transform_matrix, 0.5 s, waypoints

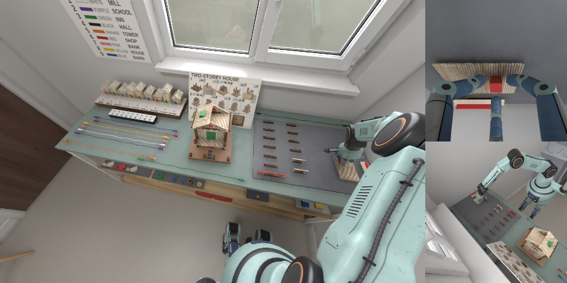R 508 -398 786, 1 -42 -91, 88 -42 21, 38, tips 0 -26 147, 23 13 147, -24 14 147. Base. Camera 43 224 1478, 53 11 -84, 21 -98 0
matrix: 0.474 0.881 0.014 0.508 0.802 -0.425 -0.421 -0.398 -0.365 0.210 -0.907 0.786; gripper: 0.038; thumb: 0.000 -0.026 0.147; index: 0.023 0.013 0.147; middle: -0.024 0.014 0.147
base: 0.000 0.000 0.000

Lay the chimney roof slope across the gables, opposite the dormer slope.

matrix: 0.474 0.880 0.015 0.508 0.801 -0.424 -0.422 -0.398 -0.365 0.212 -0.907 0.786; gripper: 0.016; thumb: 0.000 -0.017 0.145; index: 0.013 0.008 0.144; middle: -0.013 0.007 0.144
